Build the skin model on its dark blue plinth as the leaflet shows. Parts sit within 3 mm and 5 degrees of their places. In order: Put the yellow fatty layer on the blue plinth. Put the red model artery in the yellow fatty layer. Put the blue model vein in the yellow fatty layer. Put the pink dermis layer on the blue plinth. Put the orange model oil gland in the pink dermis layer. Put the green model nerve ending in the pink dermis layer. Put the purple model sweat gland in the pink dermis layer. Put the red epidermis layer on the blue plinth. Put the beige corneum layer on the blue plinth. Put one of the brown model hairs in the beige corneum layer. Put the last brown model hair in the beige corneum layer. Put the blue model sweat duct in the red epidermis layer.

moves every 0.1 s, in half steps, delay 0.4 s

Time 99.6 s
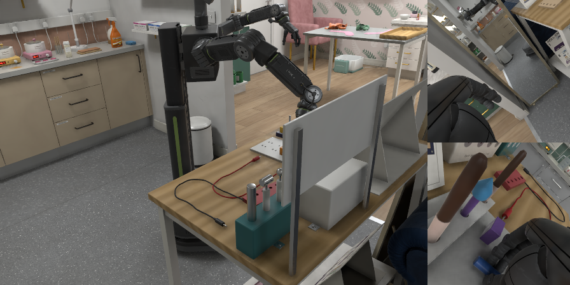C525 R570651546501600500434500425008t512528605i520549605m505549605r491533554l482533548e530564595 L601599767500600500430500571077t513505605i520416606m505416606r492466555l482467550e527575826

hold
Rr500500498l500500498
R497484505500498500500
R497452509500494500500r500501498l500501498
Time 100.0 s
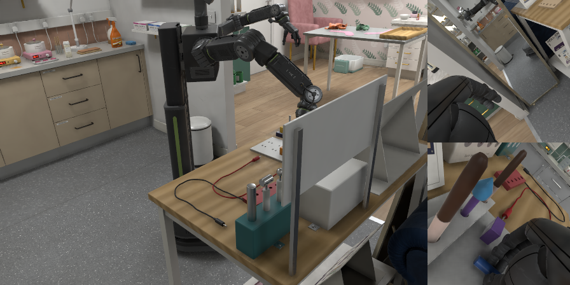C525 R570651546501600500434500425007t513528605i520548605m505548605r492533551l482533546e530564595 L601599767500600500430500571077t513505605i520416606m505416606r492466555l482467550e527575826

R497426521498484500500
R498414535496472501500
R496420547494460503500r500501499l500501499
R495432556492454503500e464420518
R495446558494452503500e469428521
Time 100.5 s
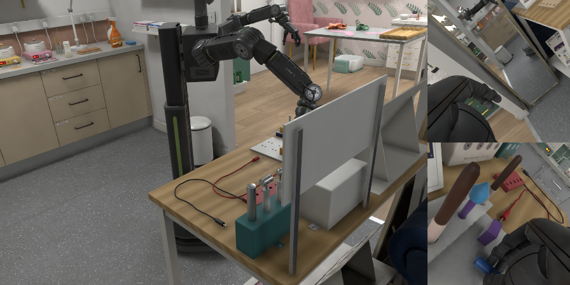C525 R570646547501600500436500423007t513528605i520548605m505548605r492534549l482534544e528560595 L601599767500600500430500571077t513505605i520416606m505416606r492466555l482467550e527575826

R495456558494452503500e464438516
R495464558494452503500r500501499e458456505
R493470558494450503500e455466499
R493474558494450503500e455474495
